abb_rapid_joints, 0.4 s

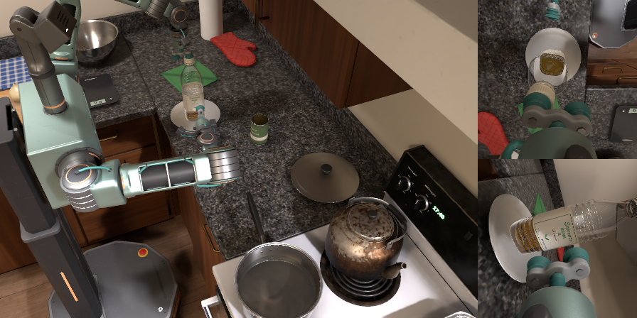R joints 94 14 47 102 -38 7 -2, 506 136 104, 21 97 -9, 3 9 100, 40. L joints 163 6 5 110 11 -52 67, 493 260 269, 4 1 -100, -96 28 -3, 0. Torso joints 711. Camera 143 -1113 1192, 27 64 -72, 92 -38 0
T_ROB_R: MoveAbsJ [94.2,14.0,46.6,101.5,-37.5,6.9,-2.3], vmax, fine, tool0;
T_ROB_R: g_MoveTo 40.0;
T_ROB_L: MoveAbsJ [163.3,5.6,4.6,109.7,11.4,-51.6,67.3], vmax, fine, tool0;
T_ROB_L: g_MoveTo 0.0;
Set_torso [711.5];

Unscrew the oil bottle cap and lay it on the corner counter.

T_ROB_R: MoveAbsJ [110.4,24.0,41.1,118.9,-23.8,16.2,6.5], vmax, fine, tool0;
T_ROB_L: MoveAbsJ [161.3,7.3,8.9,109.1,17.2,-51.9,89.6], vmax, fine, tool0;
Set_torso [710.5];
